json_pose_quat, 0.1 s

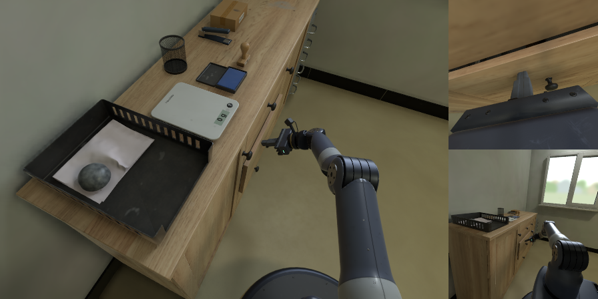R 429 -612 159, 82 1 -57, 1 -100 -1, 0. Camera 336 58 998, 23 -54 -81, -91 -42 3
{"arm": {"position": [0.429, -0.612, 0.159], "rotation": [0.004, -0.886, -0.002, -0.463], "gripper": 0.000}}

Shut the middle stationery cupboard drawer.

{"arm": {"position": [0.433, -0.613, 0.158]}}
